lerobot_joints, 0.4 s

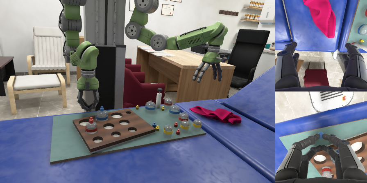R joints -7 -34 33 108 128 137 57, 323 -168 760, 0 0 -100, 20 98 0, 4, tips 18 -10 146, 18 10 146, -18 7 146, -18 -5 146. L joints 43 -20 81 53 60 -148 108, 376 469 886, 0 0 -100, 0 -100 0, 126, tips 18 74 147, 18 -74 147, -18 -74 147, -18 74 147. Torso joints 677. Base. Camera 1113 -274 1134, -86 38 -34, 38 92 7
{"right_j1.pos": -7.1, "right_j2.pos": -33.6, "right_j3.pos": 32.8, "right_j4.pos": 108.2, "right_j5.pos": 128.2, "right_j6.pos": 136.7, "right_j7.pos": 57.1, "right_grip.pos": 3, "right_thumb_x.pos": 18.5, "right_thumb_y.pos": -10.1, "right_thumb_z.pos": 145.9, "right_index_x.pos": 18.4, "right_index_y.pos": 10.2, "right_index_z.pos": 146.1, "right_middle_x.pos": -18.4, "right_middle_y.pos": 6.9, "right_middle_z.pos": 145.8, "right_ring_x.pos": -18.4, "right_ring_y.pos": -4.6, "right_ring_z.pos": 146.0, "left_j1.pos": 42.5, "left_j2.pos": -20.5, "left_j3.pos": 80.7, "left_j4.pos": 52.5, "left_j5.pos": 60.2, "left_j6.pos": -148.1, "left_j7.pos": 107.6, "left_grip.pos": 100, "left_thumb_x.pos": 18.4, "left_thumb_y.pos": 74.0, "left_thumb_z.pos": 146.6, "left_index_x.pos": 18.4, "left_index_y.pos": -74.1, "left_index_z.pos": 146.5, "left_middle_x.pos": -18.4, "left_middle_y.pos": -74.1, "left_middle_z.pos": 146.5, "left_ring_x.pos": -18.4, "left_ring_y.pos": 74.1, "left_ring_z.pos": 146.5, "t1.pos": 677.2, "forward.pos": 0.0, "left.pos": 0.0, "turn_left.pos": 0.0}

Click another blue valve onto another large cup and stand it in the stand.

{"right_j1.pos": -22.4, "right_j2.pos": -32.2, "right_j3.pos": 45.6, "right_j4.pos": 102.4, "right_j5.pos": 113.4, "right_j6.pos": 155.3, "right_j7.pos": 57.4, "right_grip.pos": 0, "right_thumb_x.pos": 18.5, "right_thumb_y.pos": 0.7, "right_thumb_z.pos": 140.9, "right_index_x.pos": 18.4, "right_index_y.pos": -5.3, "right_index_z.pos": 139.1, "right_middle_x.pos": -18.4, "right_middle_y.pos": -8.5, "right_middle_z.pos": 138.4, "right_ring_x.pos": -18.4, "right_ring_y.pos": 11.2, "right_ring_z.pos": 138.1, "left_j1.pos": 42.5, "left_j2.pos": -20.4, "left_j3.pos": 80.7, "left_j4.pos": 52.5, "left_j5.pos": 60.2, "left_j6.pos": -148.1, "left_j7.pos": 107.6, "left_grip.pos": 100, "left_thumb_x.pos": 18.4, "left_thumb_y.pos": 74.0, "left_thumb_z.pos": 146.6, "left_index_x.pos": 18.4, "left_index_y.pos": -74.1, "left_index_z.pos": 146.5, "left_middle_x.pos": -18.4, "left_middle_y.pos": -74.1, "left_middle_z.pos": 146.5, "left_ring_x.pos": -18.4, "left_ring_y.pos": 74.1, "left_ring_z.pos": 146.5, "t1.pos": 677.2, "forward.pos": 0.0, "left.pos": 0.0, "turn_left.pos": 0.0}
